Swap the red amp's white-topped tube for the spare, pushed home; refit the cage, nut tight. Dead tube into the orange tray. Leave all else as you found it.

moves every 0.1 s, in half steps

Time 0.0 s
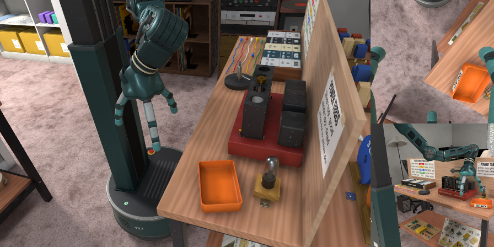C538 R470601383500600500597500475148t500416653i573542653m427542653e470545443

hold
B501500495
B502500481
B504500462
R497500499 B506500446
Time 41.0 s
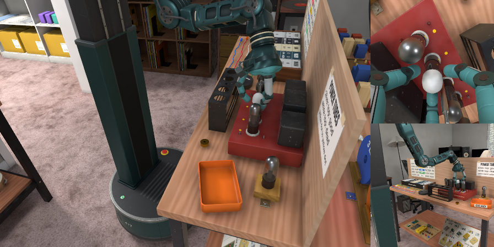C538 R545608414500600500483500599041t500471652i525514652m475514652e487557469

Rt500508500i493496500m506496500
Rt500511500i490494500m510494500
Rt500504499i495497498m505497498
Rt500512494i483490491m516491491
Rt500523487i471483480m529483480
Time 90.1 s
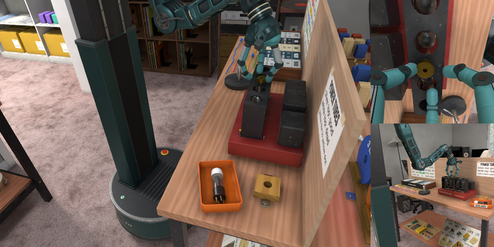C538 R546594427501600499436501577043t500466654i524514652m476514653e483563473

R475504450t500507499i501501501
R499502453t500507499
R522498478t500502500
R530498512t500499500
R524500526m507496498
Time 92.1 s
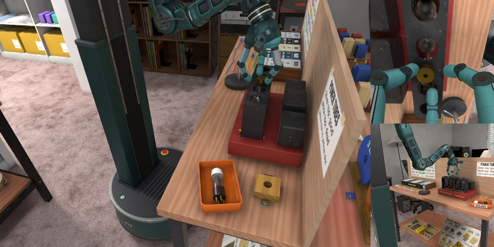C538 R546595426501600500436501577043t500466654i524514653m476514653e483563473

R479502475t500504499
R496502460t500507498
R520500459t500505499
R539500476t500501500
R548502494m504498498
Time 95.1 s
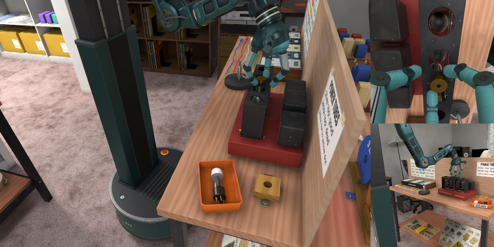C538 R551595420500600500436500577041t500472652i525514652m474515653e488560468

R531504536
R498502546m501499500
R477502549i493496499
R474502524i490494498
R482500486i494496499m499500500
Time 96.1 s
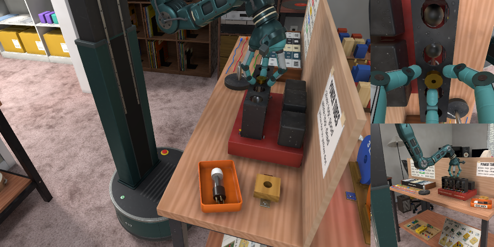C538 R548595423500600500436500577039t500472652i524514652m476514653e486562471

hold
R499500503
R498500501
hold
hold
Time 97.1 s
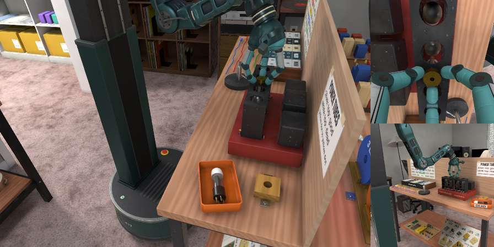C538 R548595424500600500436500577027t500478653i519511652m481511653e485562471

Rt500501500i499500500m501499500
Rt500501500i499499500m501500500
Rt500513495i485491493m514492493
Rt500524488i472484482m527484482
Ri473484482
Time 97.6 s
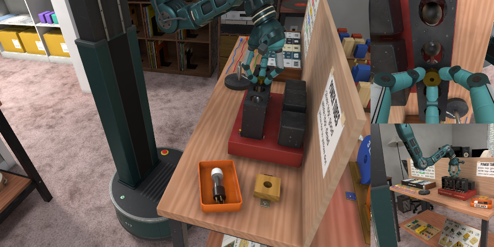C538 R548595424500600500436500577021t500480652i517510651m486508650e485562471

R500498500500510500500i474485483m523487485
R500498500500528500500t500525486i472483480m525485482
R500498500500548500500t500527484i469482477m528484479
R500498500500566500500t500524486i472484480m525485482
R500498500500574500500t500527484i470482477m528484479
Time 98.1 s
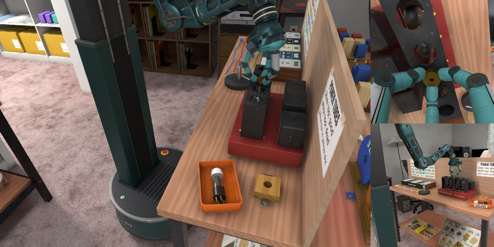C538 R548595424500600500470500595020t500480652i516509651m486508650e488561471

R500498500500574500500t500528483i469481476m529483477
R498498501500578500500i469481476
R498498501501590502500i469481476m529483477
R498498501501592502500t500528484
R498498501501584502500
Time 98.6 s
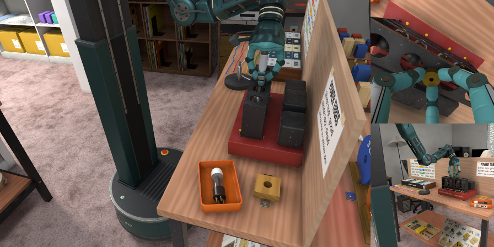C538 R548595423500600500541500591019t500480652i516509651m486508650e498556469

R496498502500562500500
R495496503500534500500
hold
R495498503
hold
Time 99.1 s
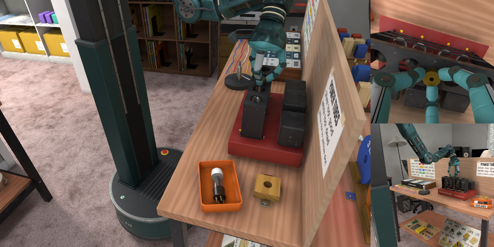C538 R549595423500600500558500582019t500480652i516509651m486508650e501553467

hold
Rt500515493i483489490m516490490
R495498503502506499500t500501500i499500500m501500500
Rt500499500i501500500m499500500
R495498503500502500500t500499500i501501500m499500500
R496500502501502502500t500499499i501501499m500500499
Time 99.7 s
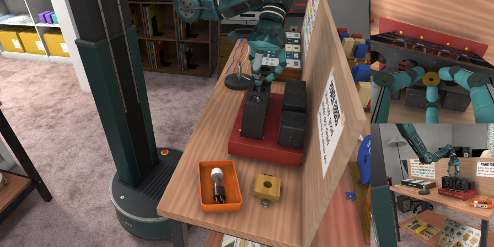C538 R548595423500600500560500580024t500478653i517510652m484509651e501553467

R498500501t500498499i502501500m500500499
R498492501502494499500t500492500i508504501m492504500
R498480501502484499500t500491500i508504501m490506500
R496464500500476500500t500495501m491505501
R489454501500470500500t500499500i503502500m496502501
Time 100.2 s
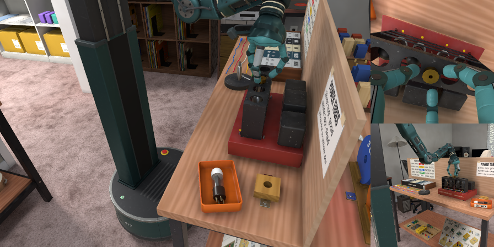C538 R548591424500600500552500585043t500469652i525514652m474515652e501553467

R470450502500468500500
R449448501500468500500
R438450501500470500500
R441456502500474500500
R456468502500480500500
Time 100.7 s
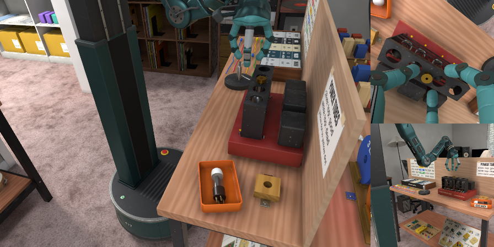C538 R536578424500600500527500596045t500469652i526515652m473515652e493558468

R474480502501488502500
R489492501501494502500
hold
hold
hold
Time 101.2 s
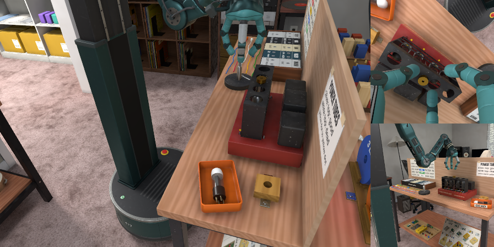C538 R532576424500600500521500598045t500469652i526515652m473515652e492559468

hold
hold
R501500497
R500500496
hold
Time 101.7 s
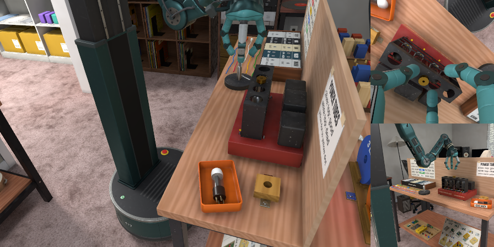C538 R532576424500600500521500598045t500469652i526515652m473515652e492559468

hold
R500500500
hold
hold
hold
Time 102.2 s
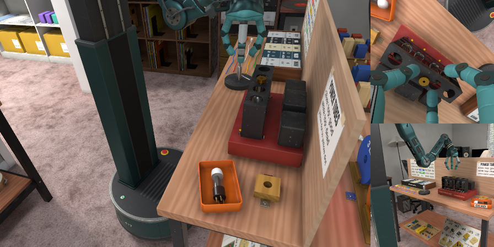C538 R532576424500600500521500598045t500469652i526515652m473515652e492559468

hold
hold
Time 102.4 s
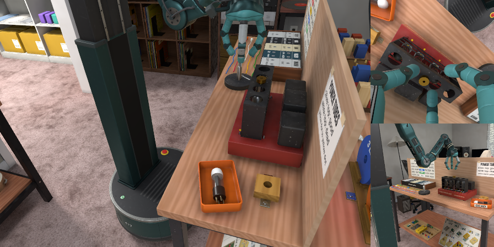C538 R532576424500600500521500598045t500469652i526515652m473515652e492559468

hold
hold
hold
hold
hold
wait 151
done
